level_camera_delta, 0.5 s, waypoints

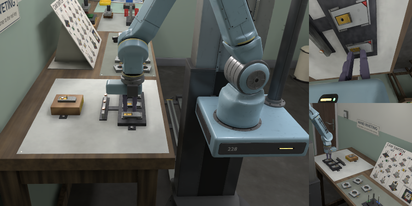R -47 465 824, 0 100 0, 100 0 6, 16. Camera 510, 2 48 88, 100 -5 0

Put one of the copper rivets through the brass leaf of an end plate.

R484490502500532500500
